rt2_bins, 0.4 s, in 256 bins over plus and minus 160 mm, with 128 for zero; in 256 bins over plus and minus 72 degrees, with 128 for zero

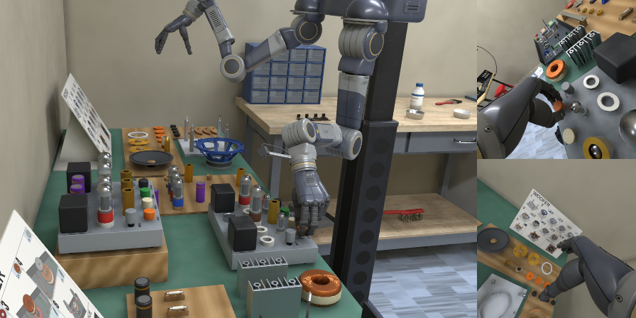R 540 -376 375, 0 0 -100, 100 0 0, 96, tips 15 -12 123, 21 106 124, 4 106 125, -13 107 122, -28 104 102. L 337 513 66, 1 3 -100, 0 -100 -3, 15, tips 17 -32 124, 24 -62 125, 6 -62 124, -10 -43 56, -22 -41 51. Base. Camera 774 1480 595, -25 -91 -33, -97 25 6

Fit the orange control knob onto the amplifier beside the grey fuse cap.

0 128 128 128 128 128 128 0 128 128 128 128 128 128 128 128 128 128 128 128 128 128 128 128 128 125 128 128 127 206 128 146 134 130 118 131 128 119 131 128 128 128 128 128 128 128 128 128
